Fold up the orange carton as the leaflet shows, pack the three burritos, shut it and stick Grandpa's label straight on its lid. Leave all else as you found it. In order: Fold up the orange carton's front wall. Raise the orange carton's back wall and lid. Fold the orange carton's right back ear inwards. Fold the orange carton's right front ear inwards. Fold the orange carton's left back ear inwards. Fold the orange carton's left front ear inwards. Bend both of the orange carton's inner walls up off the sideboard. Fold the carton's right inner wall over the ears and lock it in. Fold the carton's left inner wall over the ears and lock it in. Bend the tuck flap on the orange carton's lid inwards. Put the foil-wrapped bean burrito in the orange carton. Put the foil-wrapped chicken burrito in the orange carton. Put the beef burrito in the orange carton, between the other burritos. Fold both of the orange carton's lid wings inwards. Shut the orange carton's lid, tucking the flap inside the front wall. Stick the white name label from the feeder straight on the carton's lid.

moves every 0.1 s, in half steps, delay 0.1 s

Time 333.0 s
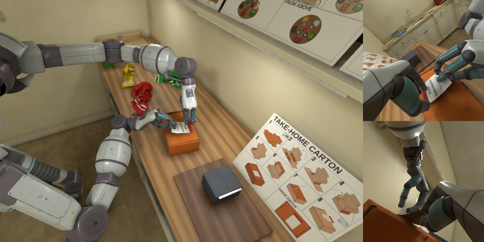C545 R490670417591540488540409494000t521548653i530563654m506567655e417689311 L507669426499600500473500596024t521464653i530420655m506420655e408621507

L503534484e503512492
Rt500508498i500493498m500498499 L501526494
R502498500t500502499i500498499m500499499 L498518500
R502498500t500500499i500501500m500501500
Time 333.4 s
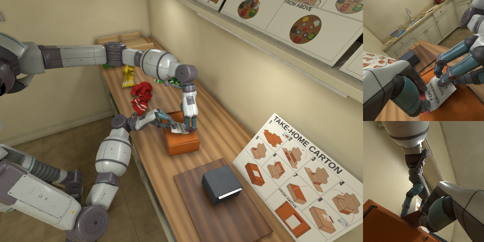C545 R490670417591540488540409494000t521548653i530563654m506567655e417689311 L508674421500600500473500596024t522465653i530420655m506420654e409623505

R504496500t500499500 Lt499499500
Ri500502500m500501500 L500518502i500499500m500499500
R502496500t500499500i500502500m500502500
Rt500497500i500504500m500504500
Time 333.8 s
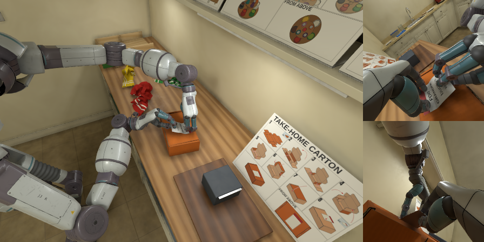C545 R490669417591540488540409494000t521546653i530564654m506568655e417689311 L508674421500600500473500596024t522465653i530420655m506420654e409623505

R504496500t500492500i500510500m500507500
Rt500488499i500514500m500510500 Lt499499501
R504496500t500486499i500513500m500509500
R504498500t501488499
